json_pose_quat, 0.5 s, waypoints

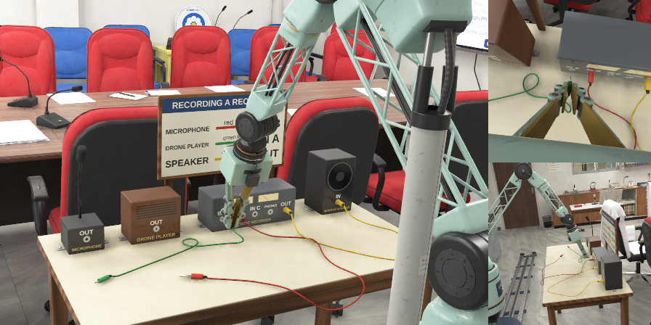R 838 113 63, 35 1 -94, 1 -100 0, 10. Base. Camera -739 888 780, 85 -44 -29, -44 -90 5
{"arm": {"position": [0.838, 0.113, 0.063], "rotation": [0.003, -0.984, -0.006, -0.179], "gripper": 0.010}, "base": [0.000, 0.000, 0.000]}

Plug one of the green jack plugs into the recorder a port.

{"arm": {"position": [0.842, 0.112, 0.062], "rotation": [0.002, -0.983, -0.007, -0.184], "gripper": 0.000}}
